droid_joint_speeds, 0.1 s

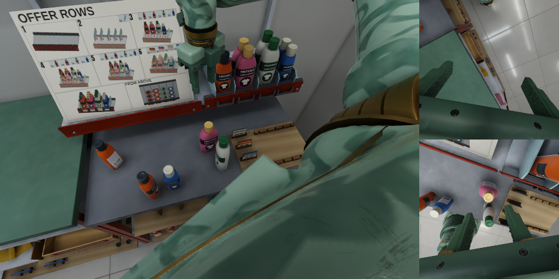R joints 114 61 -113 114 -114 99 15, 412 -304 1113, 0 -1 -100, 9 -100 1, 48. L joints 168 67 -131 108 -113 142 -173, 325 379 1350, 1 1 -100, -43 90 0, 110. Torso joints 430. Base. Head -41 56. Camera 91 -46 1454, 42 -36 -83, -66 -75 0

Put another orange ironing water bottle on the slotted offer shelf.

[-0.41, -0.66, 0.12, 0.14, -0.06, -0.32, 0.24, 0.56, 0.00, 0.00, -0.01, -0.01, -0.01, 0.00, -0.01, 0.00, 0.000, 0.000, 0.000, 0.00, 0.00, 0.00]
